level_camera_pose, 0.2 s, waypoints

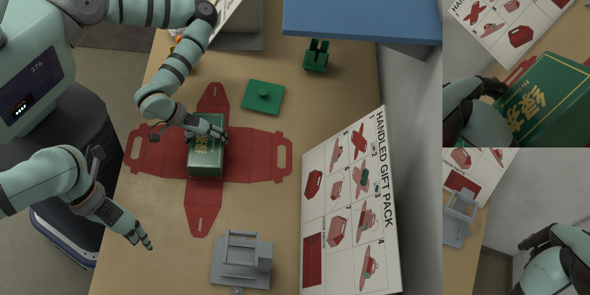R -192 805 289, 0 100 0, 82 0 -57, 60, tips 13 -10 103, 13 88 104, 5 37 63. L -64 1037 630, 18 98 -4, -98 18 8, 81, tips 13 7 103, 18 -97 99, 3 -94 102. Base. Camera 1090, -2 86 51, 100 2 0
R452701322500600500582500443060t500500500i500500500m500500500 L484759408518598496402518508081t500500500i500500500m500500500 B500500500

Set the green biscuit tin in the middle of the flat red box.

Ri500501500 L484761408519598494402519509074t499483502i500514504m501509501
